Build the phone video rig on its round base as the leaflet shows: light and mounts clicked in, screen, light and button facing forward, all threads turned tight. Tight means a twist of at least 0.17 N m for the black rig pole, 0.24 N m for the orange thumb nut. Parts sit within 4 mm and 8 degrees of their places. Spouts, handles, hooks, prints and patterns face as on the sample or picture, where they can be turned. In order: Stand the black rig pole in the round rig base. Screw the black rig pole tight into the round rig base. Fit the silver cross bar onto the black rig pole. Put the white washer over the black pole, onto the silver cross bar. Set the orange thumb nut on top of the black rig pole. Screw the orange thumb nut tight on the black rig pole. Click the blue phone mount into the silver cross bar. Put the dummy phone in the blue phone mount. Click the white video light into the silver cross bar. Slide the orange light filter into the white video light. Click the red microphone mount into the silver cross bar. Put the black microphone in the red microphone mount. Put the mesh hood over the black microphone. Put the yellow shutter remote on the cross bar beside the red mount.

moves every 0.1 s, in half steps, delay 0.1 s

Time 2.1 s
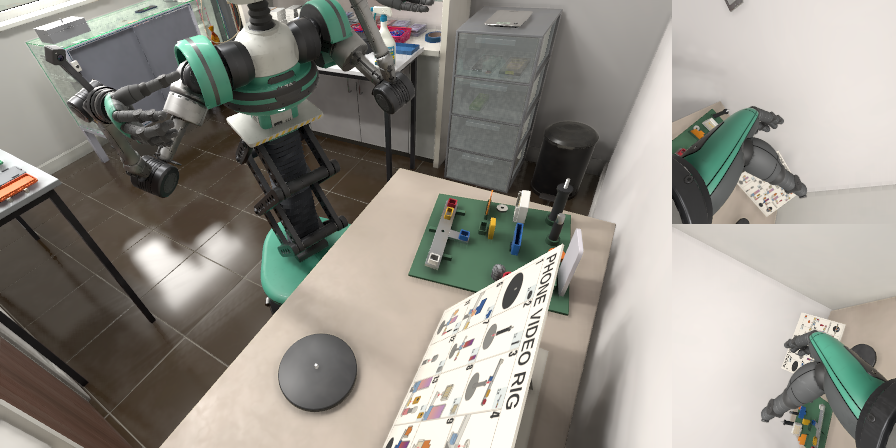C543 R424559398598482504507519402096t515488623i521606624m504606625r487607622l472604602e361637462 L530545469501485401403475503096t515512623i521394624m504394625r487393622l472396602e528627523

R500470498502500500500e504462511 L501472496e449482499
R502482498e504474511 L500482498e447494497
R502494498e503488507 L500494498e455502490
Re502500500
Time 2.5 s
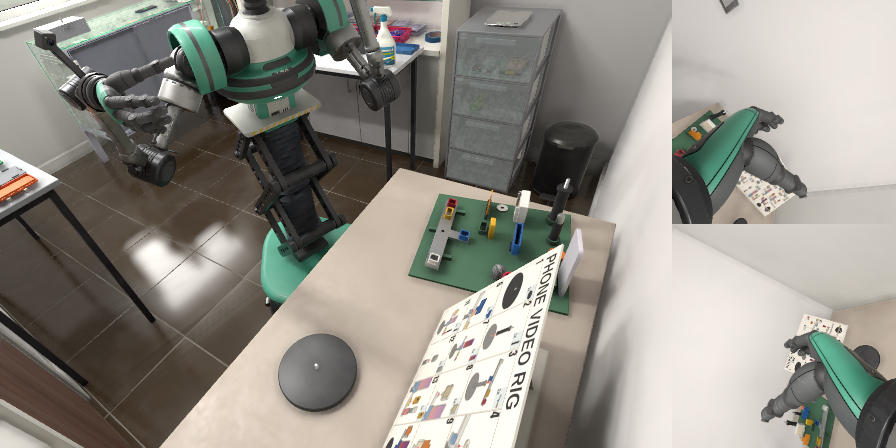C543 R425555398598482504507519402096t515488623i521606624m504606625r487607622l472604602e362632465 L530541469501485401403475503096t515512623i521394624m504394625r487393622l472396602e518625522

hold
hold
L500498502
R501498504
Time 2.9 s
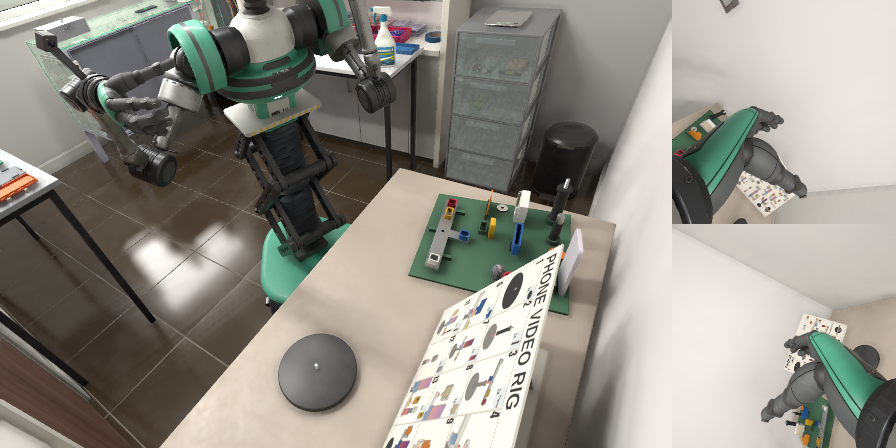C543 R425555397598482503507520402096t515488623i521606624m504606625r487607622l472604602e362632464 L531541468501485401403475503096t515512623i521394624m504394625r487393622l472396602e517626521

R515506507499498504500 L500498502
R532516511498494508500
R557528519495490513500
R574538526494488517500
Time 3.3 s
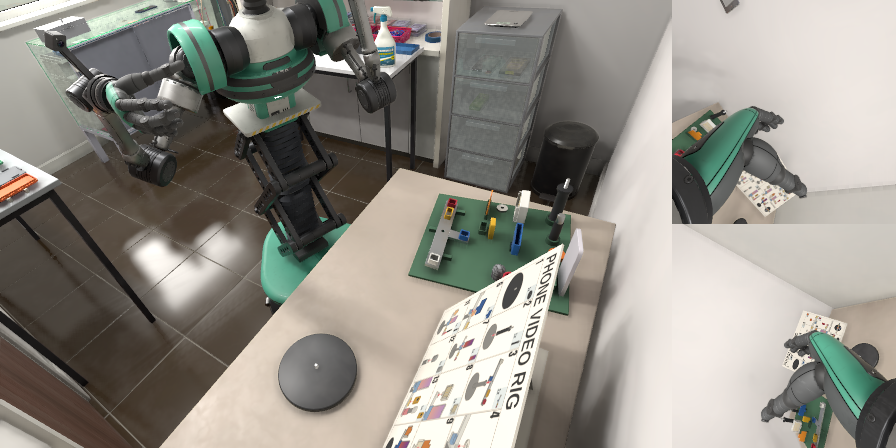C543 R431559400599487507510518402096t515488623i521606624m504606625r487607622l472604602e362632464 L530541468501485401403475503096t515512623i521394624m504394625r487393622l472396602e517626521

R585544531494486519500
R587546531493484521500
R589546532491484521500
R591548534491484521500
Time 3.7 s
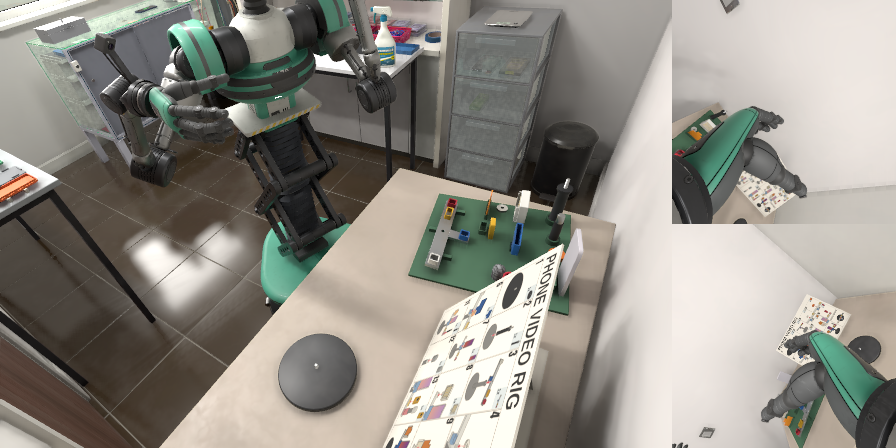C543 R449569406598502518517516403096t515488623i521606624m504606625r487607622l472604602e363632463 L530541468501485401403475503096t515512623i521394624m504394625r487393622l472396602e517626521

R591548534491484521500
R591548532489486520500
R591548532490486518500
R591548532490486518500
